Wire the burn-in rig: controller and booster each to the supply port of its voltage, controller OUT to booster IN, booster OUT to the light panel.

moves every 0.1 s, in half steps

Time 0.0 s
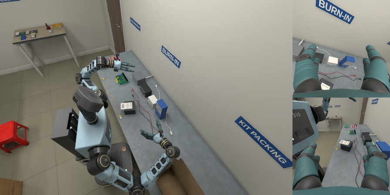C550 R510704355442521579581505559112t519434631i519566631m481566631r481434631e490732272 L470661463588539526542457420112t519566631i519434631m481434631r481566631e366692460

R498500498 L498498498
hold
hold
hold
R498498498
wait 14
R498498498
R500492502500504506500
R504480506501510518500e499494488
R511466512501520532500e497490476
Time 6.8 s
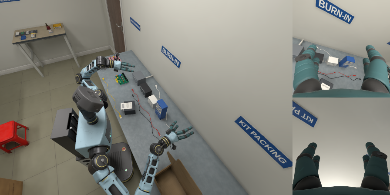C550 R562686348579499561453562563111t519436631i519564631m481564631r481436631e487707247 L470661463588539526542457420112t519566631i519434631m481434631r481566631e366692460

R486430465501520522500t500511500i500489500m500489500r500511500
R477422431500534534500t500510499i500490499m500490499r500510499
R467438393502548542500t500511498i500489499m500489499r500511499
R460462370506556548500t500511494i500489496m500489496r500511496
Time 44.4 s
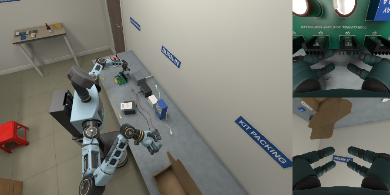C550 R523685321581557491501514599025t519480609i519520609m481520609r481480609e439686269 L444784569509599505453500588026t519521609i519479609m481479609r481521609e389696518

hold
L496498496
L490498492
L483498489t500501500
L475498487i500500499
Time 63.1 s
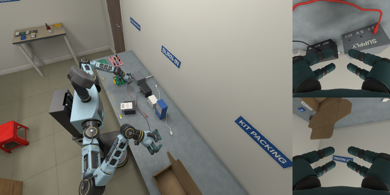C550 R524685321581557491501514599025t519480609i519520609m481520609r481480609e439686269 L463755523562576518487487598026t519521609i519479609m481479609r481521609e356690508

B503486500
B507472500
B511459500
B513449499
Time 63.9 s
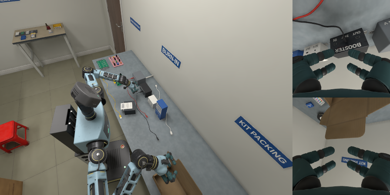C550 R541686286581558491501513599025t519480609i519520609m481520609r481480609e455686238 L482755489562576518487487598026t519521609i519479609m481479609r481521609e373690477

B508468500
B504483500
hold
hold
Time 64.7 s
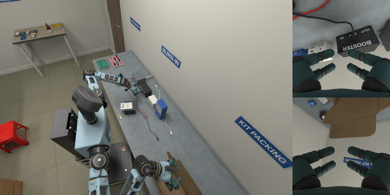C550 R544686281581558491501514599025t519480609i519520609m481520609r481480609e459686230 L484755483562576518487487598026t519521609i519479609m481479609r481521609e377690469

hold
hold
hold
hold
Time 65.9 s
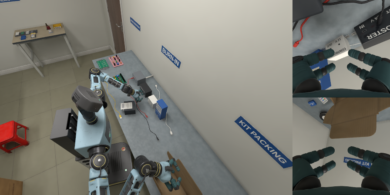C550 R544685281581557491501514599025t519480609i519520609m481520609r481480609e459686229 L494755460563575519506471596026t519521609i519479609m481479609r481521609e388691474

L557494353530536509500
L559494353530536509500
L559494353530536507500e676514506
L559494353528536507500
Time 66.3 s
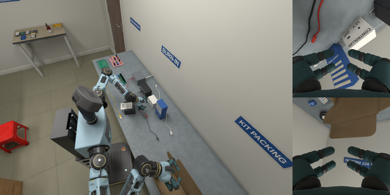C550 R544686281581557491502514599025t519480609i519520609m481520609r481480609e459686230 L504754436563575519526457587026t519521609i519479609m481479609r481521609e413695479

L559494353528536507500
L559494353528534509500
L557494351528534509500
L557494351527534511500e666494406
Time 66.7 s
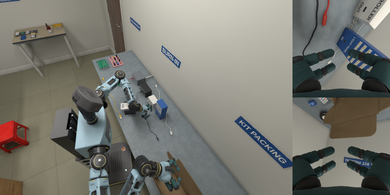C550 R544686281581558491502514599025t519480609i519520609m481520609r481480609e459686230 L514754413563575519543446572026t519521609i519479609m481479609r481521609e442696471

L557494351523534517500
L555494353515532531500
L553496355506530548500
L550498364497528564500
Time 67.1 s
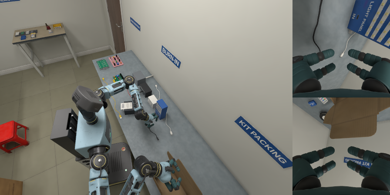C550 R544686281581558491502514599025t519480609i519520609m481520609r481480609e459686229 L523754390551584517564450558026t519521609i519479609m481479609r481521609e465694454

L544506372489526573500
L538526380482524577500
L533548392479524575500
L524574419481520559500
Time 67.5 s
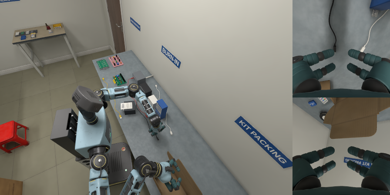C550 R544686281581558491502514599025t519480609i519520609m481520609r481480609e459686229 L528758373518598508583481552026t519521609i519479609m481479609r481521609e477696433

L514592447484514541500
L505586476
L502566492494504508500
L500540500
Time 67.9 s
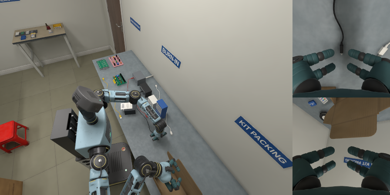C550 R544686281581558491501514599025t519480609i519520609m481520609r481480609e459686229 L530771366500600500588500547026t519521609i519479609m481479609r481521609e478704422

L498520502
hold
hold
hold
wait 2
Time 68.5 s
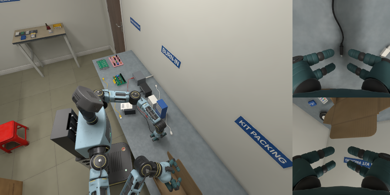C550 R544686281581558491501514599025t519480609i519520609m481520609r481480609e459686229 L530773366500600500589500546026t519521609i519479609m481479609r481521609e478705421

hold
L498500504
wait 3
L494506508
L491514514
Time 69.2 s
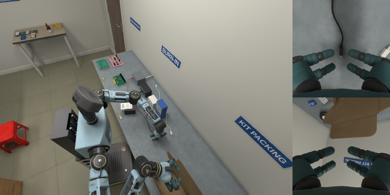C550 R544686281581558491501514599025t519480609i519520609m481520609r481480609e459686229 L530774366500600500589500546026t519521609i519479609m481479609r481521609e478705422

L485532525500498500500
L483546531
L485556527
L489556521500498500500e494520504
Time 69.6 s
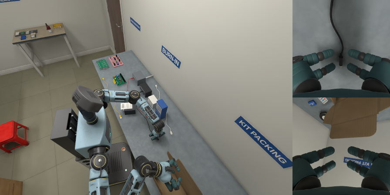C550 R544686281581558491501514599025t519480609i519520609m481520609r481480609e459686229 L528781371500600500588500547026t519521609i519479609m481479609r481521609e477708425

L492546510
L494532506
L496518502
hold
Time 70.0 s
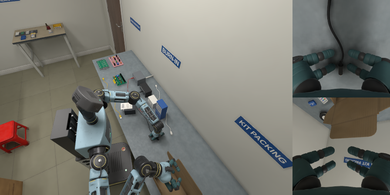C550 R544686281581558491501514599025t519480609i519520609m481520609r481480609e459686229 L527786371500600500588500548026t519521609i519479609m481479609r481521609e476710425

hold
Li500500501m500500501
hold
Lt500500501m500499501
Lt500495501i500504501m500504501r500496501
hold
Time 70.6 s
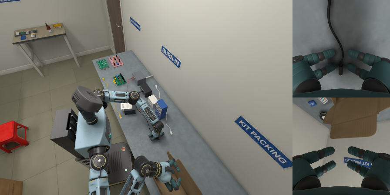C550 R544686281581557491501514599025t519480609i519520609m481520609r481480609e459686229 L527786371500600500588500548022t519519609i519480609m481481609r481520609e476710425

Lt500495500i500505500r500495500
Lt500495500i500505500m500505500r500495500
Lt500495500i500505500m500505500r500495500
Li500504501r500496501
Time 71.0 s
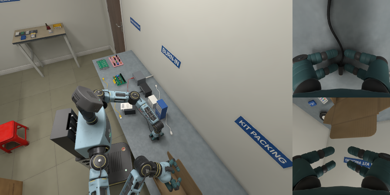C550 R544686281581557491501514599025t519480609i519520609m481520609r481480609e459686229 L527786371500600500588500548010t519512608i519486608m481486608r481514608e476710425

Lt500496501i500504501m500504501r500496501
Lt500496501i500504501m500502501r500496501
Lt500496501i500504501m500499501r500501501
Lt500495500i500505500
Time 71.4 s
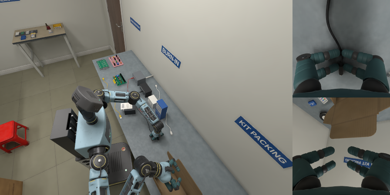C550 R544686281581557491501514599025t519480609i519520609m481520609r481480609e459686229 L527786371500600500588500548001t519508609i519491609m481487609r481512609e476710425

Lt500495500i500505500
Lt500495500i500505500
Lt500499500
Lt500498499i500503499m500503499r500497499
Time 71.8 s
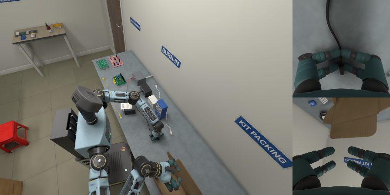C550 R544686281581557491501514599025t519480609i519520609m481520609r481480609e459686229 L527786371500600500588500548000t519506610i519492610m481487609r481513609e476710425

Lt500496496i500506495m500507496r500493496
Lt500493494i500510492m500510493r500489493
Lm500510493r500490493
L498502502
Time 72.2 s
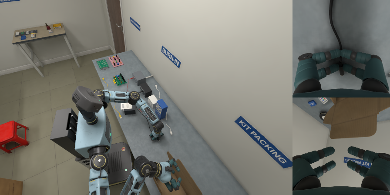C550 R544686281581558491501514599025t519480609i519520609m481520609r481480609e459686229 L527786371500600500588500548000t519505608i519493608m481489608r481510608e476710425

L498498502
L498494502
L498486502
L498474502
L496462500
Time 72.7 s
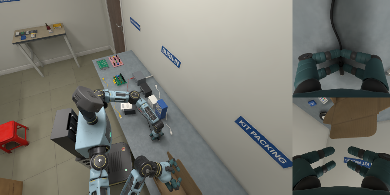C550 R544686281581558491501514599025t519480609i519520609m481520609r481480609e459686229 L527784371500600500588500548000t519505608i519493608m481489608r481510608e476710426

L496448500
L498442502
L498442502
L498454502
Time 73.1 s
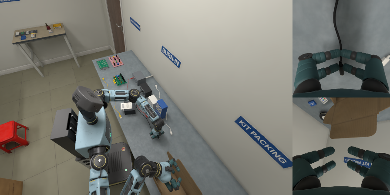C550 R544686281581557491501514599025t519480609i519520609m481520609r481480609e459686229 L527775371500600500588500548000t519505608i519493608m481489608r481510608e477706428

hold
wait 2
L498498500
hold
hold
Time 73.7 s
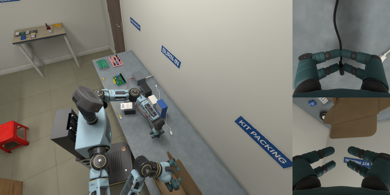C550 R544686281581558491501514599025t519480609i519520609m481520609r481480609e459686229 L527773371500600500588500548000t519505608i519493608m481489608r481510608e477705428

hold
L498478502
L498452502500498498500
L496416508507496484500
L495390516516492465500e496432538
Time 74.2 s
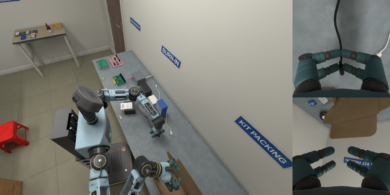C550 R544686281581558491501514599025t519480609i519520609m481520609r481480609e459686229 L527767372502600501587498549000t519505608i519493608m481489608r481510608e477702430

L491386530523488445500
L486398549529486431500
L483424567530486422500
L480444583530486419500
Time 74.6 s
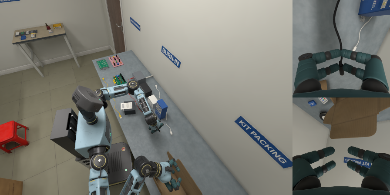C550 R544686281581557491501514599025t519480609i519520609m481520609r481480609e459686229 L527750379535592516577462551000t519505608i519493608m481489608r481510608e475691438

L475462601526484419500
L469476618520484421500
L462488634511482433500
L457498648500480448500e415500602
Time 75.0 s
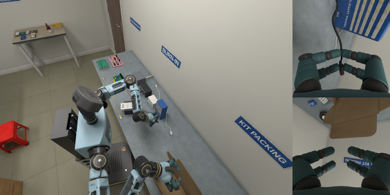C550 R544686281581558491501514599025t519480609i519520609m481520609r481480609e459686229 L524745396568567531548428550000t519505608i519493608m481489608r481510608e467688451

L453502656488478465500
L451504660479478477500
L451504660475476483500
L451506660473476487500
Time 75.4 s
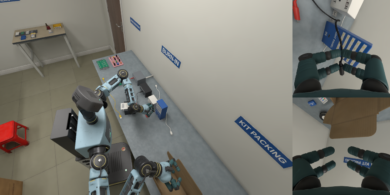C550 R544686281581557491501514599025t519480609i519520609m481520609r481480609e459686229 L517745422575558534529427561000t519505608i519493608m481489608r481510608e447689469

L449506659471476487500
L445506659469476485500
L439504657469474485500
L431504655469474485500
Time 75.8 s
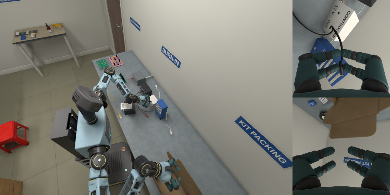C550 R544686281581557491501514599025t519480609i519520609m481520609r481480609e459686229 L510746447574558533515437576000t519505608i519493608m481489608r481510608e415692479

L421502650469474485500e306526471
L413502646471474485500e316526453
L406502639471474483500e331522438
L400502635471474483500e355512429
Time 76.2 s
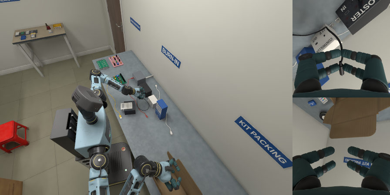C550 R544685281581557491501514599025t519480609i519520609m481520609r481480609e459686229 L497747471574558534499450587000t519505608i519493608m481489608r481510608e385696473

L396502633471474485500e378498428
L394502631471476485500e401480433
L394502631471476485500e425460445
L396500629473478489500e454434460
